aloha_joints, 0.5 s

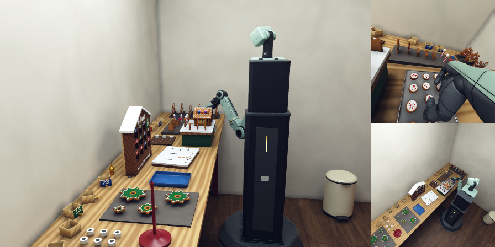R joints -43 22 119 21 -105 1, 396 441 914, -21 12 -97, 51 86 0, 26, tips 22 25 129, 22 88 130, 8 52 89, -13 49 80. Torso joints 545. Base. Camera -2058 178 1611, 95 16 -28, 16 -99 -2
[-0.755, 0.376, 2.070, 0.369, -1.830, 0.014, 0.22, 0.022, 0.025, 0.129, 0.022, 0.088, 0.130, 0.008, 0.052, 0.089, -0.013, 0.049, 0.080, 0.545, 0.000, 0.000, 0.000]

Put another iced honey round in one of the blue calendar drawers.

[-0.746, 0.348, 2.055, 0.366, -1.790, -0.003, 0.23, 0.022, 0.025, 0.129, 0.022, 0.088, 0.130, 0.008, 0.052, 0.090, -0.013, 0.049, 0.080, 0.545, 0.000, 0.000, 0.000]
